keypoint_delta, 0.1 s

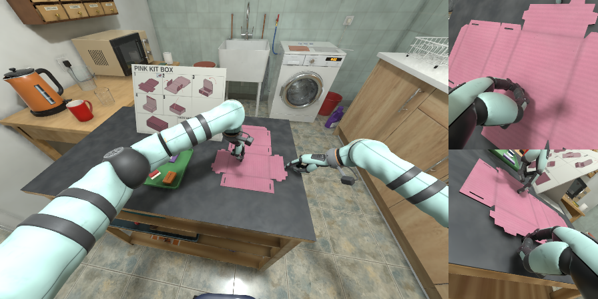R 275 470 336, -14 99 -1, -76 -11 64, 0, tips 28 66 79, 24 90 103, 4 33 54. L 28 436 365, -27 88 -40, -49 -48 -73, 0, tips 28 -66 79, 23 -90 102, 4 -33 54. Base. Head 2 31. Camera 471, -1 71 70, 100 1 0

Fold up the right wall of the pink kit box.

R513515499466495504467491504t500499500i503508496m500500500 L500507501495494493499499499t500499500i502497499m500500500 B500500500
